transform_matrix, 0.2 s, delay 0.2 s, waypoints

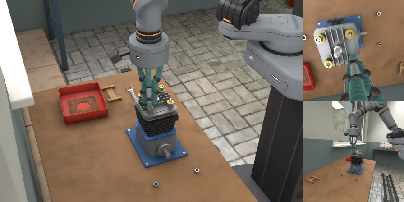R 542 52 200, -1 0 -100, -56 83 0, 12. Base. Camera 863 844 852, -30 -74 -61, -92 38 0
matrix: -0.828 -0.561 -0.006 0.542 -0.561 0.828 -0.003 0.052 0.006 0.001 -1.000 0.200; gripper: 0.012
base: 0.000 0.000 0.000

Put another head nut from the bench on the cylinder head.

matrix: -0.832 -0.554 -0.006 0.542 -0.554 0.832 -0.003 0.051 0.006 0.001 -1.000 0.200; gripper: 0.022
